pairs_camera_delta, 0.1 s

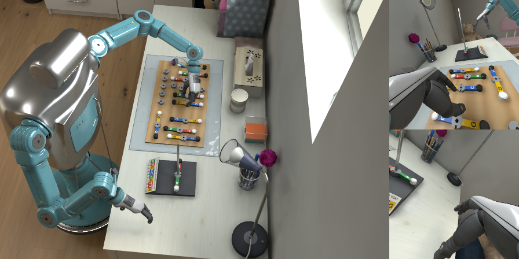R -224 321 1608, -3 57 82, 94 30 -17, 96, tips 15 -12 123, 21 106 124, 4 106 125. L -43 -140 1975, -41 67 62, -45 -74 50, 22, tips 14 -21 124, 15 -72 125, 6 -43 74. Base. Camera 1630, 3 -57 -82

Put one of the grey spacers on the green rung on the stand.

R: position x=+0 y=+0 z=+0 | L: position x=-1 y=-46 z=+33 rotation rx=+0.5 ry=+2.2 rz=+3.4 thumb thumb_x=+0 thumb_y=+0 thumb_z=+0 index index_x=+0 index_y=+0 index_z=+0 middle middle_x=+0 middle_y=+0 middle_z=+0 | base forward=+0 left=+0 turn_left=+0.0
